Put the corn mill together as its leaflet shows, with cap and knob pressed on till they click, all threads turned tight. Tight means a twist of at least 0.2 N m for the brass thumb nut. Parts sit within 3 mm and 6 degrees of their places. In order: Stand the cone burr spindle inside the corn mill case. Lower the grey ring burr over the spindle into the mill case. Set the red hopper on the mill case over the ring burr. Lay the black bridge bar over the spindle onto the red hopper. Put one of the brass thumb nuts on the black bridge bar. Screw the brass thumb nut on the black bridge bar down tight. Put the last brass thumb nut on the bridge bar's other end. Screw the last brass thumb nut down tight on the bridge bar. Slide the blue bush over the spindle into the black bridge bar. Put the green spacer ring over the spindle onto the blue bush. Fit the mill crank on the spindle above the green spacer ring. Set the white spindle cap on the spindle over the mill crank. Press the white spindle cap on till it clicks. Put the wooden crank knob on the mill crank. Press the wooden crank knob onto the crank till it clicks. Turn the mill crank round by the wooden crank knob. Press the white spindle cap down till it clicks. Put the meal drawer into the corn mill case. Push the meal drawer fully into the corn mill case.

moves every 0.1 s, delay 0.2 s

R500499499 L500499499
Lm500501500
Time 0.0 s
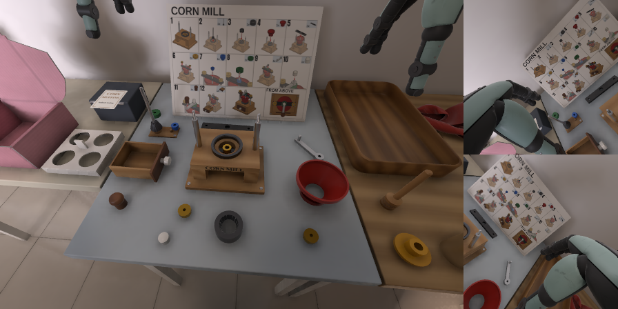C550 R542525306500600500501500600081t513490603i518589604m503590605e608506258 L459517323500600500499500400081t513510603i518411604m503410605e397506272

Li498500500m500516499
Li496500500m500537488
Li496500500m501548468
Li497500500m502538463
Lm502518471
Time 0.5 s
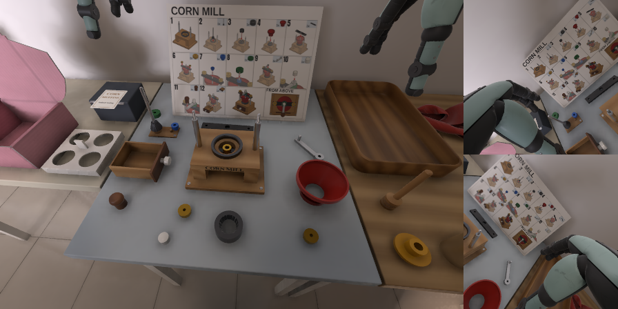C550 R542525306500600500501500600081t513490603i518589604m503590605e608506258 L459517323500600500499500400070t513510603i515411604m504445595e397506272

hold
Lm500502494
Lm500500496
R502496502500503500500 L497503504500502500500t500494501i499505501
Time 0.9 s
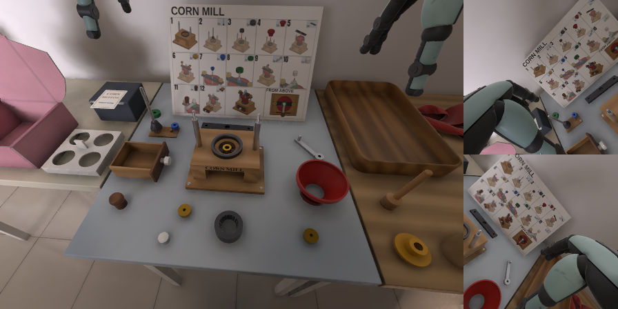C550 R542525306500600500501500600081t513490603i518589604m503590605e608506258 L459517323500600500499500400061t513511603i513411604m505463566e397506272

R507493508500508500500 L492511512500506500500t500489501i499511501
R511492514500513500500 L488519521500510500500t500488501i500512501m500500499
R513491518501516500500 L485526528500513500500t500487500i500513500
R514490520501517500500 L484529530500515500500t500488500i500512500
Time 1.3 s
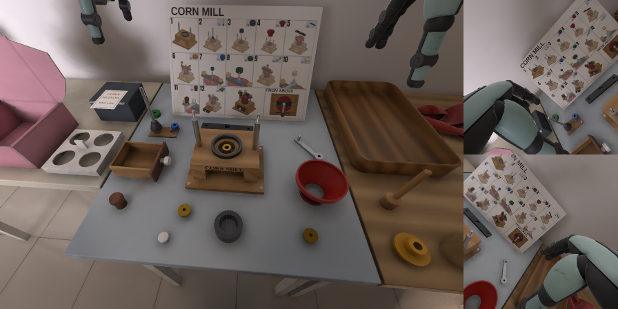C550 R545523310500600499513501599081t513490603i518589604m503590605e606505259 L456522329500600500490500400047t513501605i513421605m505463563e394512275

R515490520500518500500 L484529530501515500500t500488500i500513500
R516490519500518499500 L484530530501514500500t500487500i500512500
R516490519501518499500 L484530530501515500500t500489500i500512500
R516491520501518499500 L484530529501515500500t500491500i500505500
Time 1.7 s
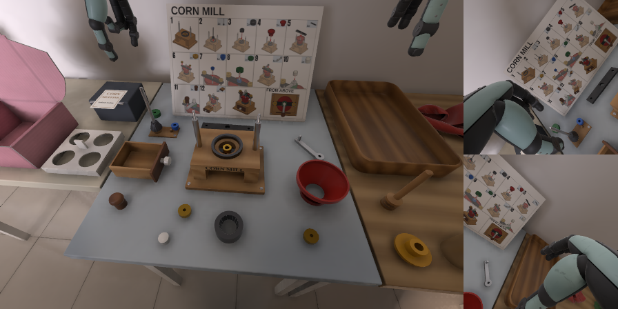C550 R551519319499600499539501592081t513490603i518589604m503590605e603501260 L449536342500600499468500405026t513488605i513436605m505463562e391526278

R515491521501518500500e485490506 L485531528500514500500t500493500i500505500
R515491520501517500500e484488504 L487529524500513501500t500497500i500504500
R516492520501517499500e481487505 L491526518501511501500i500502500
R516492520501518499500 L495517510501507500500t500492498i501509498m500500499
